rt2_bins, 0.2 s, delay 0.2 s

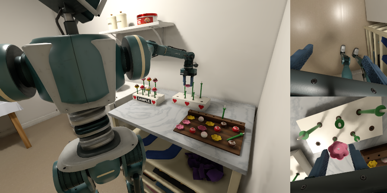R 288 -692 177, -1 0 -100, -92 -40 1, 45. L 473 317 269, 0 0 -100, 0 -100 0, 110. Base. Camera -513 -33 508, 87 -32 -38, -38 -92 -8

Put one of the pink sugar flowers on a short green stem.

0 129 127 129 128 128 128 155 128 128 128 128 128 128 0 128 128 128
